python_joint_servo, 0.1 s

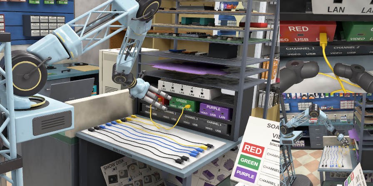R joints 19 57 46 110 43 -51 33, 868 158 135, 79 -5 -61, -4 -100 3, 22, tips 0 -24 158, 30 124 157, 0 22 160, -30 123 158. Torso joints 630. Base. Camera -443 -998 579, 71 67 -23, 69 -72 3
arm.servo_j([0.324, 1.002, 0.798, 1.926, 0.744, -0.886, 0.572])
arm.gripper.move(0.022)
arm.move_thumb(0.000, -0.024, 0.158)
arm.move_index(0.030, 0.124, 0.157)
arm.move_middle(0.000, 0.022, 0.160)
arm.move_ring(-0.030, 0.123, 0.158)
torso.move(0.630)
base.move(0.000, 0.000, 0.000)

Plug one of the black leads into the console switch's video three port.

arm.servo_j([0.359, 0.962, 0.805, 2.005, 0.715, -0.865, 0.575])
arm.move_ring(-0.030, 0.125, 0.157)
